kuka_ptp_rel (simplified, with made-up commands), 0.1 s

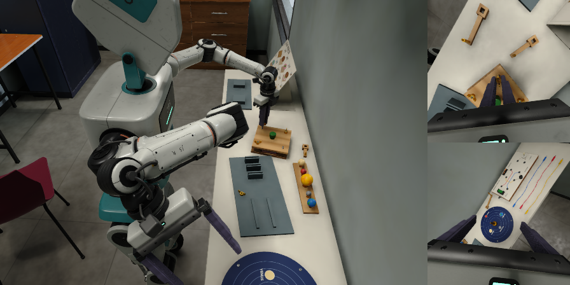R joints 109 -14 60 133 88 111 -51, 311 -464 403, 55 -15 -82, -78 -42 -45, 128. L joints 78 62 -92 80 -94 77 156, 494 429 83, 0 0 -100, 68 73 0, 15. Torso joints 398. Base. Camera 351 -745 986, -6 74 -67, 100 8 -1

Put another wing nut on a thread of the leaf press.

L: PTP_REL {A1 -0.21, A2 0.04, A3 -0.05, A4 -0.01, A5 -0.05, A6 -0.26, A7 -0.04}
L: GRIP(0.0)
